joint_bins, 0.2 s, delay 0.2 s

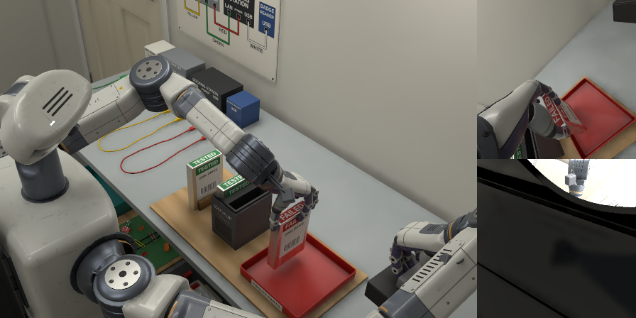R joints 95 69 -66 64 119 -115 -79, 477 -488 255, -1 0 -100, 0 100 0, 11, tips 15 32 124, 20 58 126, 4 58 125, -13 57 122, -28 54 109. L joints 109 -10 -92 86 73 -84 88, 476 -205 185, -2 0 -100, -99 17 2, 72, tips 15 -4 126, 21 -68 124, 3 -114 123, -13 -111 120, -27 -93 108. Torso joints 549. Base. Camera -154 -748 998, 52 59 -62, 76 -65 1

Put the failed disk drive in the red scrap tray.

128 128 128 128 128 128 128 0 128 128 128 128 128 128 128 128 128 128 128 128 128 128 128 123 129 127 131 123 128 131 151 128 128 128 128 128 128 128 128 128 128 128 128 128 128 128 128 128 128 128
